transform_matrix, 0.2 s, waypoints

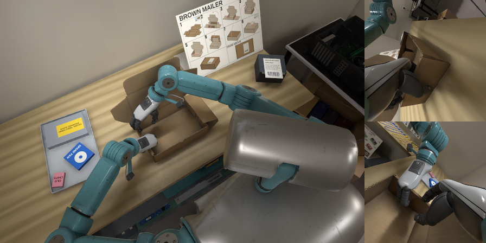R 540 105 98, 0 7 -100, 2 100 7, 46, tips 15 18 124, 21 76 126, 4 82 130. L 499 141 31, 42 -1 -91, 2 100 0, 6, tips 15 -37 124, 21 -58 125, 4 -58 124. Base. Camera 82 218 913, 42 -25 -87, -53 -85 -1
right matrix: -1.000 0.016 0.002 0.540 0.016 0.998 0.065 0.105 -0.001 0.065 -0.998 0.098; gripper: 0.046; thumb: 0.015 0.018 0.124; index: 0.021 0.076 0.126; middle: 0.004 0.082 0.130
left matrix: -0.909 0.016 0.417 0.499 0.016 1.000 -0.005 0.141 -0.417 0.002 -0.909 0.031; gripper: 0.006; thumb: 0.015 -0.037 0.124; index: 0.021 -0.058 0.125; middle: 0.004 -0.058 0.124
base: 0.000 0.000 0.000

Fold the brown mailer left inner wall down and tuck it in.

right matrix: -1.000 0.017 -0.002 0.534 0.017 0.998 0.053 0.083 0.003 0.053 -0.999 0.117; index: 0.020 0.076 0.126; middle: 0.004 0.080 0.128
left matrix: -0.909 0.015 0.417 0.500 0.014 1.000 -0.006 0.141 -0.418 0.001 -0.909 0.031; gripper: 0.000; thumb: 0.017 -0.042 0.123; index: 0.020 -0.055 0.124; middle: 0.004 -0.056 0.124
